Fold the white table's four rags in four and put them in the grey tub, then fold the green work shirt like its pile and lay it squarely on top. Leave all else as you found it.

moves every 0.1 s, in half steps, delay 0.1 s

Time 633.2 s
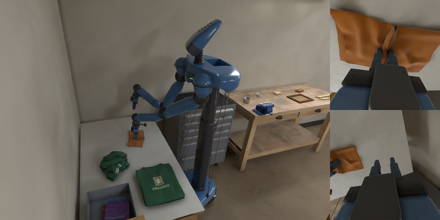C528 R429757729482598506486491599030e506737703 L443801660499600500492500600021e506709623

L501504498498500499497
hold
L501506498500500500497
hold
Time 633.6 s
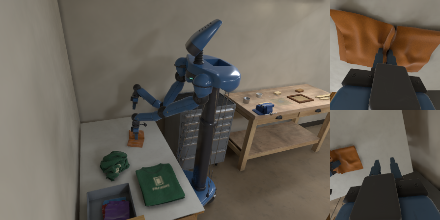C528 R429756729482598506486491599030e506737703 L443801660500600500492500600015e504707624

L503504497500500500497
hold
L501506498498500499497
hold
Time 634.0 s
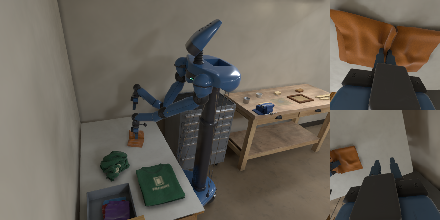C528 R429757729482598506486491599030e506737703 L443801660500600501492499600012e505708623

L503504497
hold
hold
hold
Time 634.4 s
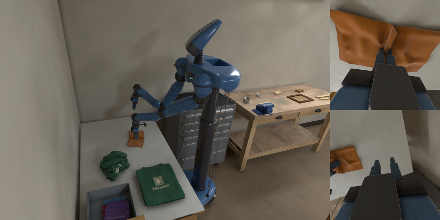C528 R429757729482598506486491599030e506737703 L443801660500600500492500600010e504707623

hold
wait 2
L501506498
hold
L503504497
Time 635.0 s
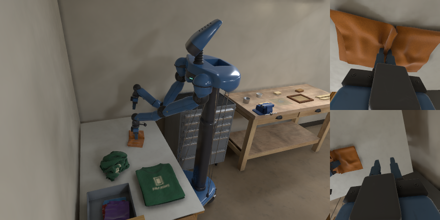C528 R429756729482598506486491599030e506737703 L443801660500600500492500600010e504706624

hold
hold
hold
L501504498499500502497
hold
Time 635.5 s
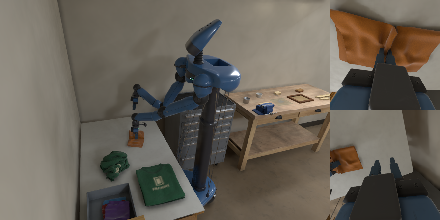C528 R429757729482598506486491599030e506737703 L443801660500600500492500600010e504707623

hold
hold
hold
hold
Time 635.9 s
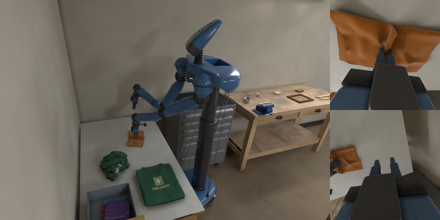C528 R429756729482598506486491599030e506737703 L443801660500600500492500600009e505708623

hold
L501486498500500500500
L501472498
L501464498
L501462498500500500497
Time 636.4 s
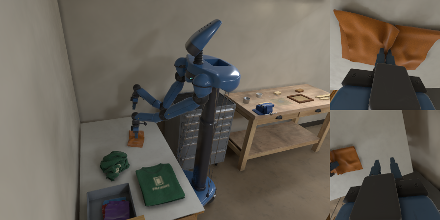C528 R429757729482598506486491599030e506737703 L443797660500600500492500600009e508712622

L501462498
L500464500
L500480500
L500494500
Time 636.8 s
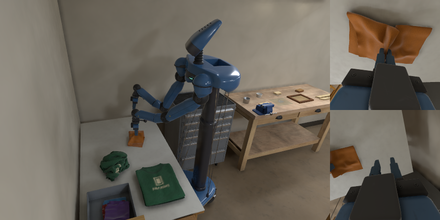C528 R429756729482598506486491599030e506737703 L443789660500600500492500600009e511716620

hold
hold
hold
L502500501500500500497
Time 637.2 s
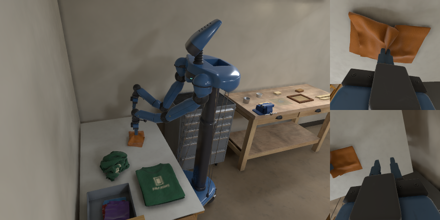C528 R429757729482598506486491599030e506737703 L443789660500600500492500600003e511716620

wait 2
L500498500500500500506
hold
L501502498
L500510497
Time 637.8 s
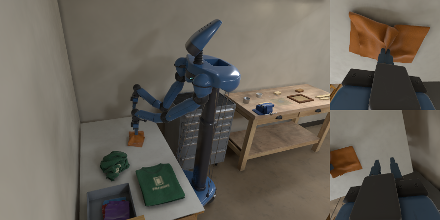C528 R429757729482598506486491599030e506737703 L443789660500600500492500600002e511716620

L500520497
L500524500
L500522500
L500512500
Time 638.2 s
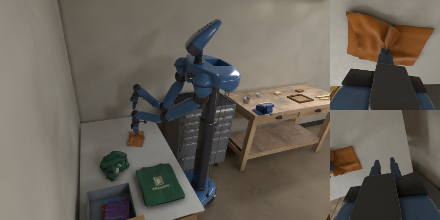C528 R429757729482598506486491599030e506737703 L443794660500600500492500600002e510715620

hold
hold
L501500498500500500540
L501500498500500500540
L500500500500500500540
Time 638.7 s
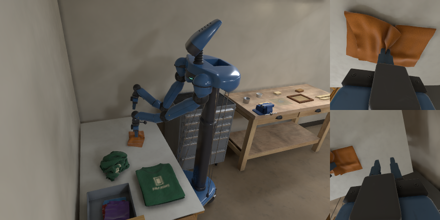C528 R429757729482598506486491599030e506737703 L443795659500600500492500600002e509714620

L500500500500500500539
hold
hold
hold
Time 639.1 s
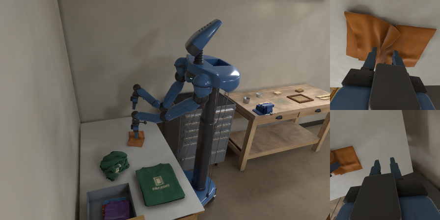C528 R429757729482598506486491599030e506737703 L443795659500600500492500600045e509714620

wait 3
L499510502
L496522502
L496526502500502500500
L497522500
